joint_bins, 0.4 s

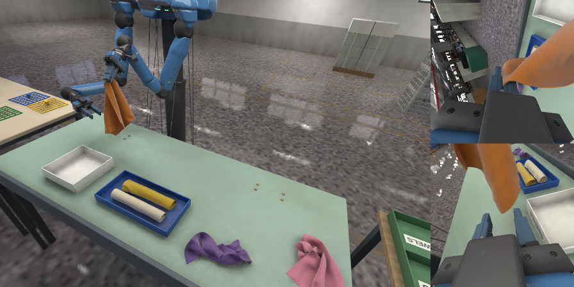R joints 16 10 83 72 -103 -90, 496 -121 215, 7 95 -31, 100 -8 -2, 41. L joints -36 18 136 -43 -105 -85, 517 77 467, 81 22 -54, -58 12 -81, 6. Torso joints 790. Base. Camera 1186 912 824, -75 -31 -58, -43 90 8

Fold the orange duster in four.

128 128 128 128 128 128 110 128 128 128 128 128 128 0 128 128 128 128
